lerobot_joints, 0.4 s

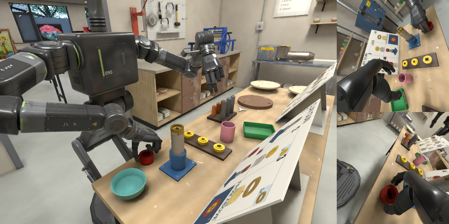R joints 78 55 -104 119 81 -36 -17, 348 -120 833, 0 0 -100, 21 98 0, 66, tips 15 6 124, 23 87 125, 7 88 125, -10 40 66, -22 39 59. L joints 49 48 -27 119 69 -87 -19, 457 209 1024, 26 14 -95, -47 88 0, 58, tips 15 -10 124, 24 -83 125, 6 -83 125, -10 -40 66, -21 -39 60. Torso joints 302. Base. Camera 739 -473 1247, -56 71 -42, 80 60 -4
{"right_j1.pos": 77.8, "right_j2.pos": 55.4, "right_j3.pos": -103.6, "right_j4.pos": 118.8, "right_j5.pos": 80.8, "right_j6.pos": -36.5, "right_j7.pos": -17.0, "right_grip.pos": 69, "right_thumb_x.pos": 14.8, "right_thumb_y.pos": 6.0, "right_thumb_z.pos": 124.3, "right_index_x.pos": 23.4, "right_index_y.pos": 87.4, "right_index_z.pos": 125.1, "right_middle_x.pos": 6.6, "right_middle_y.pos": 87.5, "right_middle_z.pos": 125.3, "right_ring_x.pos": -9.9, "right_ring_y.pos": 40.4, "right_ring_z.pos": 65.7, "right_little_x.pos": -21.6, "right_little_y.pos": 39.3, "right_little_z.pos": 59.0, "left_j1.pos": 48.9, "left_j2.pos": 47.6, "left_j3.pos": -26.8, "left_j4.pos": 119.1, "left_j5.pos": 69.1, "left_j6.pos": -86.8, "left_j7.pos": -19.2, "left_grip.pos": 60, "left_thumb_x.pos": 15.1, "left_thumb_y.pos": -10.2, "left_thumb_z.pos": 124.3, "left_index_x.pos": 23.7, "left_index_y.pos": -83.0, "left_index_z.pos": 125.2, "left_middle_x.pos": 6.0, "left_middle_y.pos": -83.3, "left_middle_z.pos": 124.8, "left_ring_x.pos": -9.7, "left_ring_y.pos": -40.4, "left_ring_z.pos": 66.0, "left_little_x.pos": -21.2, "left_little_y.pos": -39.3, "left_little_z.pos": 59.6, "t1.pos": 301.6, "forward.pos": 0.0, "left.pos": 0.0, "turn_left.pos": 0.0}

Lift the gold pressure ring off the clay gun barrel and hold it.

{"right_j1.pos": 84.3, "right_j2.pos": 57.7, "right_j3.pos": -99.3, "right_j4.pos": 124.7, "right_j5.pos": 83.0, "right_j6.pos": -43.0, "right_j7.pos": -13.1, "right_grip.pos": 51, "right_thumb_x.pos": 15.3, "right_thumb_y.pos": 15.2, "right_thumb_z.pos": 123.8, "right_index_x.pos": 23.3, "right_index_y.pos": 82.0, "right_index_z.pos": 125.1, "right_middle_x.pos": 6.6, "right_middle_y.pos": 83.3, "right_middle_z.pos": 124.8, "right_ring_x.pos": -9.9, "right_ring_y.pos": 40.3, "right_ring_z.pos": 65.3, "right_little_x.pos": -21.3, "right_little_y.pos": 39.3, "right_little_z.pos": 58.4, "left_j1.pos": 48.9, "left_j2.pos": 47.6, "left_j3.pos": -26.8, "left_j4.pos": 119.1, "left_j5.pos": 69.1, "left_j6.pos": -86.7, "left_j7.pos": -19.2, "left_grip.pos": 61, "left_thumb_x.pos": 15.2, "left_thumb_y.pos": -10.0, "left_thumb_z.pos": 124.3, "left_index_x.pos": 23.7, "left_index_y.pos": -82.7, "left_index_z.pos": 125.2, "left_middle_x.pos": 6.0, "left_middle_y.pos": -84.1, "left_middle_z.pos": 125.3, "left_ring_x.pos": -9.7, "left_ring_y.pos": -40.6, "left_ring_z.pos": 66.5, "left_little_x.pos": -20.6, "left_little_y.pos": -38.8, "left_little_z.pos": 59.8, "t1.pos": 301.6, "forward.pos": -0.1, "left.pos": -0.1, "turn_left.pos": 0.0}
